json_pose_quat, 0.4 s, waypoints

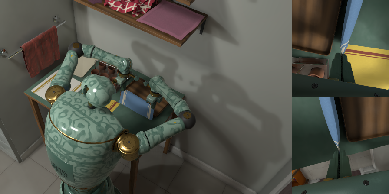R 506 -116 138, 0 0 -100, 100 0 0, 2. L 507 118 137, 0 1 -100, -100 0 0, 2. Base. Camera -459 -638 1455, 57 34 -75, 59 -80 8
{"right": {"position": [0.506, -0.116, 0.138], "rotation": [0.001, -0.707, -0.708, 0.001], "gripper": 0.002}, "left": {"position": [0.507, 0.118, 0.137], "rotation": [0.005, -0.707, 0.707, 0.004], "gripper": 0.002}, "base": [0.000, 0.000, 0.000]}

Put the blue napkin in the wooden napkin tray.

{"right": {"position": [0.638, -0.105, 0.070], "rotation": [-0.037, -0.711, -0.702, -0.035], "gripper": 0.000}, "left": {"position": [0.641, 0.129, 0.068], "rotation": [0.077, -0.701, 0.709, -0.001], "gripper": 0.000}}
